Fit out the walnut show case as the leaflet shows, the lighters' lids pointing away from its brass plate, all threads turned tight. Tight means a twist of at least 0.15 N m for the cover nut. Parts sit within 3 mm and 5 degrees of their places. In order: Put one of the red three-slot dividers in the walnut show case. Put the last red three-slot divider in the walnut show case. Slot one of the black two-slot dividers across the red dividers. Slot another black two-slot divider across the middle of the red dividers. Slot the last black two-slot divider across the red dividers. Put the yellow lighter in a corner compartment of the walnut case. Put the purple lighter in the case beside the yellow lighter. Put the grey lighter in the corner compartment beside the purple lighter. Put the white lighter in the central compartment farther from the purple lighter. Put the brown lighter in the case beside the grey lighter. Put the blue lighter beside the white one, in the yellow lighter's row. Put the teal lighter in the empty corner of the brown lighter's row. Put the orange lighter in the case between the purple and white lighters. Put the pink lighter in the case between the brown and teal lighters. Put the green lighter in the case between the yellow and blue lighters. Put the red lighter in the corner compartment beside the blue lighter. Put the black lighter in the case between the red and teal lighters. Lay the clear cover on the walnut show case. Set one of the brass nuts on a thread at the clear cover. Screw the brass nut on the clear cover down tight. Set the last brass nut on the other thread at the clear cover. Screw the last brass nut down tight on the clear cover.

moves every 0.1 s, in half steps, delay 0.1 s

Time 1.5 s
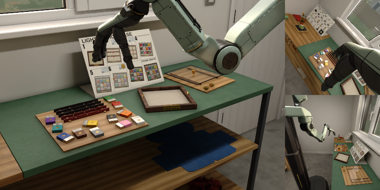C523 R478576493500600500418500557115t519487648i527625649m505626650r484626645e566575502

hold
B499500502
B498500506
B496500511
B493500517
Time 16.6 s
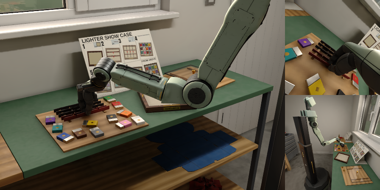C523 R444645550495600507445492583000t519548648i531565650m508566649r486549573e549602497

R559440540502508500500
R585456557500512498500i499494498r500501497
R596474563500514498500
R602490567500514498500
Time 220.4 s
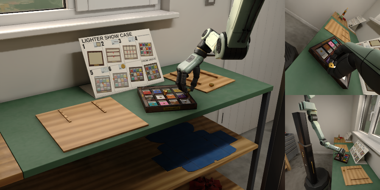C523 R556644602501600500404501473016t520538648i531574650m508572650r487552567e585578528

R500500500500588502500
R500500500500584500500
R500500500502580500500
R500500500502576500500
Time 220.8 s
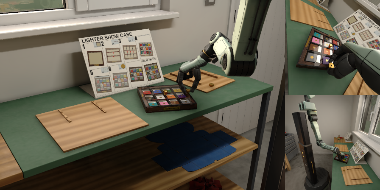C523 R556644602500600499407501538016t520538648i531573650m508572650r487552567e585585508

R500500500502572500500
R498500500502566500500
R498500500502560500500t499510497i499495499
R500502500502556500500
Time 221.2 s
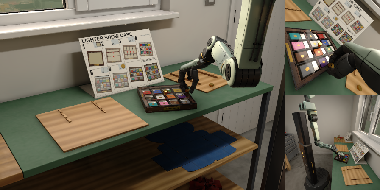C523 R556644602500600500439500580016t520537648i531573649m508572650r487552567e584587494

R500502500502554500500
R500500500500550500500t501510498i500497499m499496499
R500500500500548500500t501509498
R500502502500548500500
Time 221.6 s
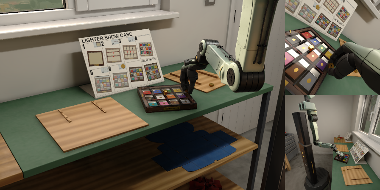C523 R556644602500600500475500597016t519537648i531572650m508572650r487552567e584587489

R498502500500548500500t501508498i499498499m500497498
R498502500500550500500t501507499i499499500m500498499
R500502500500552500500t502506499r500499501
R500502502500556500500t502507498
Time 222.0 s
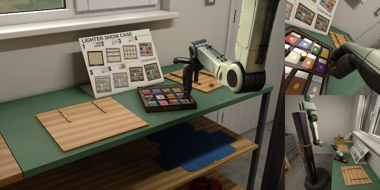C523 R556644602499600501518499598017t518536649i531573650m507572650r487552568e583587489

R498502502500558500500t502507498
R498500500498562500500t502505499i500499500m500499500r500500501
R498500500498568500500t503506499r500500502
R498502502498574498500t503507499i500498499m500498499r500500501
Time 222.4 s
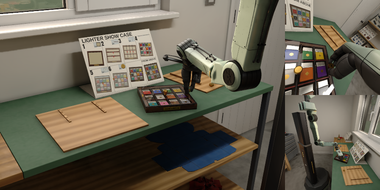C523 R556644602499600501555500583017t518536648i531573650m507572650r487551569e579586497

R498502502498578498500t503506499
R498500502498582500500t503505499i500499499
R498500502496584500500r500499501
R498502502496584500500t503507499
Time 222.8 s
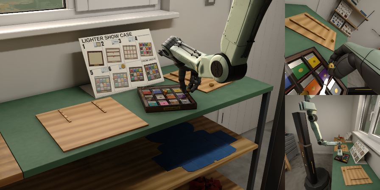C523 R556644602500600502593500537017t518536649i531572649m507572650r487551570e570582512

R498502502496580500500t503509498i499498500m500496499r499500500
R498500502496550500500t503511497i499497499m500495498r500501498
R500500502
Rt503508498r500501498
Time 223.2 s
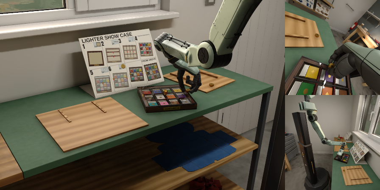C523 R556644602500600501600500492017t519537648i530572649m507573650r486551569e564578524

Ri500498500
Rt502507499m500496499
R500500500498498500500t500503500i500499500m500499500
R500500500498488500500t499500500i500500499m500501500r500499501
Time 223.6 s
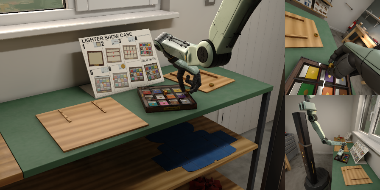C523 R556644602500600501600500493017t519537649i531572650m507573650r486552568e564577524

R500500500498460502500t500500499i500501500
R500500500500432502500t500499500i500501500m500501500
R500500496500418500500t500499500i500502500m500501500
R500500496500416500500t500497500i500503500m500503500
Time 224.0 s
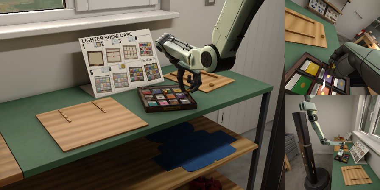C523 R556644603500600500596500529020t519535649i531573650m507575651r486551569e570583511

R502500498500418500500
R502502498502420500500i500503500m500503499r500500502
R502502498502424500500i500502500r500498506
R502500498502432502500i500502500r500499506
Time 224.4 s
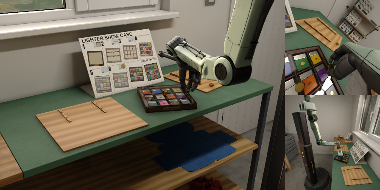C523 R556644602500600500562500579026t519533649i531577649m507578650r486551570e579586497

R500500498500436502500m501501500r500499506
R500502498500440500500i500501500r500499505
R502502500502444502500r500499504
R502502498500446502500
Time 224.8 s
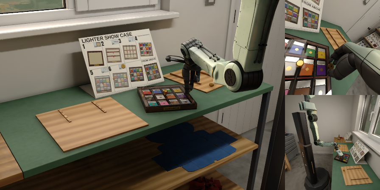C523 R556644602501600500518500598027t519533648i531578649m508579650r486549578e583587489

R502500498500448502500
R502500500500450502500r500500501
R500502500500450500500
R500502500500450500500
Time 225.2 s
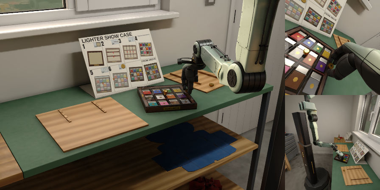C523 R557644602500600500479500598027t519533648i531578649m508579650r486548579e584587489

R502500500500450500500
R502500500500446502500
R502500500500444502500
R502500500498440500500
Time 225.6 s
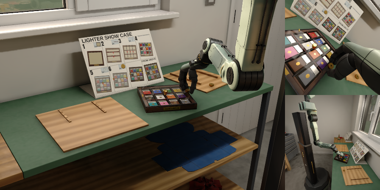C523 R557644602500600501438499578027t519533648i531578649m508579650r486548580e584587495

R500500502498436500500
R500500502498430500500
R500500502498424498500
R502500502500418498500
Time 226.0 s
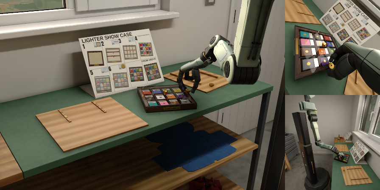C523 R557644602500600501410499543027t519533648i531578649m508579650r486548580e585584509

R500500502498414500500
R500500500498410500500
R500500502498408498500
R500500500498406498500
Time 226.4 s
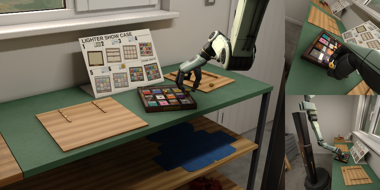C523 R557644602499600502402500478027t519533648i531578649m508579650r486548580e585577530

R500498500498408498500t501501500m500499500
R498498500498436498500t501502500i500501500
R498498500498470498500t501509498i499497499m500496498r500500498
Rt500500501i500501500m500499500r501500500
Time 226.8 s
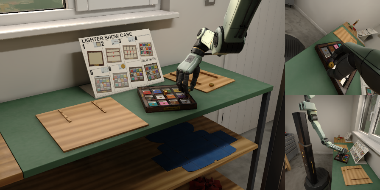C523 R556644603499600501429500430026t520534648i531579649m508578650r486548580e581569544

R502498498498498498500t500499500
Rt501507498i500498499m500497499r500500499
Rt502519494i499491498m499491497r500500496
hold
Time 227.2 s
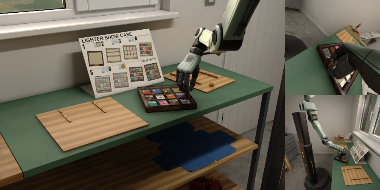C523 R557644602499600500430500428019t520539647i531578649m508576649r487549579e581568544

R498500498t501516495m499492497r500500496
R498500496500500498500i499493498r500500497
Rt501518494i499492498m500492497r500500497
R498500498500504498500t501520493i499491498m500491497r500501497
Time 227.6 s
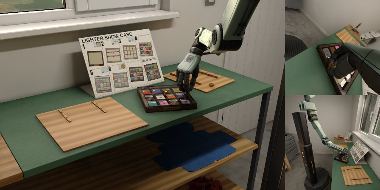C523 R557644602500600500430500428016t520540647i531575649m507574648r487549574e580568544

R498500498500532500500t501521493r500501497
R498500496502564500500r500501497
R500498496502582500500i498491497r500501497
R498498496500588502500
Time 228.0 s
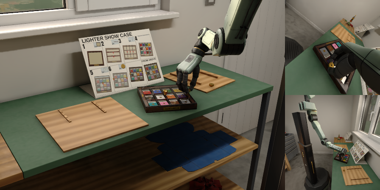C523 R557644602501600500411501454015t520540647i531574649m508573649r487550570e584575533

R498500498500590502500
R498500498502590500500t503522492r499502499
R496498498502586500500
R496498498502582502500
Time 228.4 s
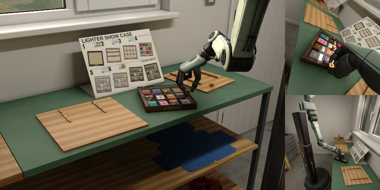C523 R557644602501600499402501520015t519540648i531574649m507573649r486551568e585583513

R496500498502578502500
R496500500504574500500
R496500500504568500500
R496500500502562500500
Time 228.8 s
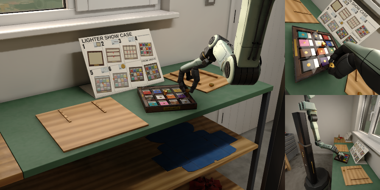C523 R557644601501600500429501570015t519540648i531574649m507573649r486552568e584586497

R496500500502558500500
R496500500502554500500
R496500502502552500500
R496500502502550500500
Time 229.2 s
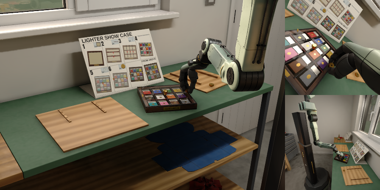C523 R556644601500600500469500595015t519540648i531574649m507573649r486552568e584587489

R496500502502550500500
R498500502502550500500
R498500502500550500500
R498500502500550500500
